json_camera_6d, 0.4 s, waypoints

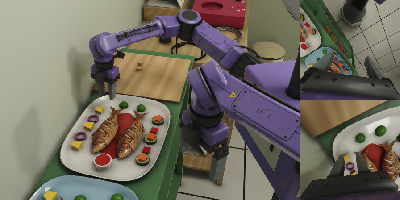R -163 -22 1294, 0 80 60, 90 27 -35, 36. L 114 136 774, 0 80 60, 56 50 -66, 94. Base. Camera 844, 0 -79 -61
{"right": {"position": [-0.163, -0.022, 1.294], "rotation": [0.440, -0.539, 0.718, 0.898, 0.267, -0.350], "gripper": 0.036}, "left": {"position": [0.114, 0.136, 0.774], "rotation": [0.831, -0.338, 0.443, 0.557, 0.501, -0.663], "gripper": 0.094}, "base": [0.000, 0.000, 0.000]}

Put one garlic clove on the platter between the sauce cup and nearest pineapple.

{"right": {"position": [-0.099, -0.113, 1.414], "rotation": [0.563, -0.501, 0.657, 0.827, 0.338, -0.450], "gripper": 0.036}, "left": {"position": [0.114, 0.136, 0.774], "rotation": [0.831, -0.337, 0.443, 0.557, 0.500, -0.663], "gripper": 0.094}, "base": [0.000, 0.000, 0.000]}
